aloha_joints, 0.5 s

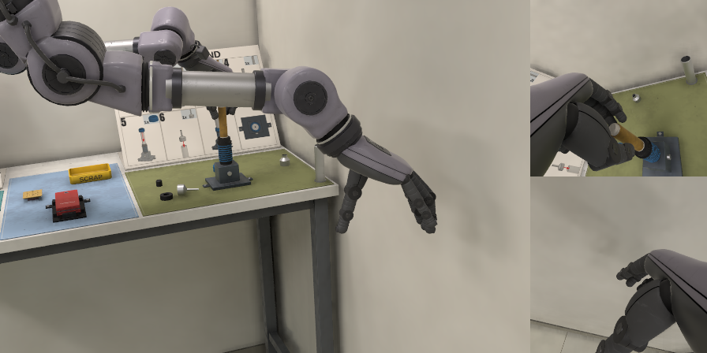R joints 21 -12 62 -16 -46 8, 601 -164 113, 0 0 -100, 100 0 0, 96, tips 15 -12 123, 26 105 124, 5 106 125, -16 106 122, -40 102 103. L joints -19 18 111 -14 -67 58, 367 424 171, 3 1 -100, -71 -71 -3, 29, tips 15 -25 125, 22 -69 126, 5 -69 126, -11 -41 62, -27 -38 56. Torso joints 654. Base. Camera 412 -1050 477, 3 95 -30, 100 -5 -7
[-0.329, 0.318, 1.930, -0.251, -1.171, 1.008, 0.31, 0.015, -0.025, 0.125, 0.022, -0.069, 0.126, 0.005, -0.069, 0.126, -0.011, -0.041, 0.062, -0.027, -0.038, 0.056, 0.366, -0.207, 1.074, -0.277, -0.807, 0.136, 1.00, 0.015, -0.012, 0.123, 0.026, 0.105, 0.124, 0.005, 0.106, 0.125, -0.016, 0.106, 0.122, -0.040, 0.102, 0.103, 0.654, 0.000, 0.000, 0.000]

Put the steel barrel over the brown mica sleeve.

[-0.255, 0.327, 2.025, -0.228, -1.337, 0.986, 0.34, 0.015, -0.023, 0.125, 0.022, -0.071, 0.126, 0.005, -0.070, 0.126, -0.011, -0.040, 0.066, -0.027, -0.038, 0.059, 0.367, -0.206, 1.073, -0.276, -0.808, 0.136, 1.00, 0.015, -0.012, 0.123, 0.026, 0.105, 0.124, 0.005, 0.106, 0.125, -0.016, 0.106, 0.122, -0.040, 0.102, 0.103, 0.653, 0.000, 0.000, 0.000]
